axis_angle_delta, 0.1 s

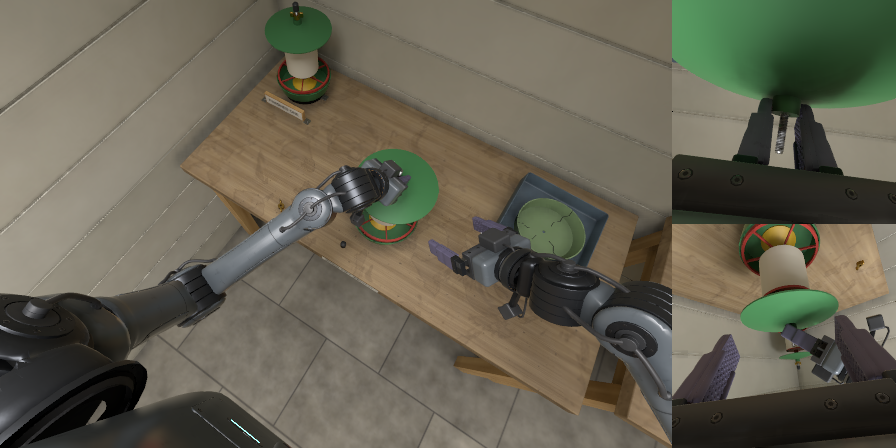R 497 -66 342, 36 61 -71, -87 50 0, 94. L 594 101 277, 74 -19 -65, 25 97 0, 24. Base. Camera 207 30 904, 31 19 -93, 54 -84 0

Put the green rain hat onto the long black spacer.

right position: 0.0 0.0 0.0
left position: 0.0 0.0 0.0; gripper: 5.2
base: 0.0 0.0 0.0
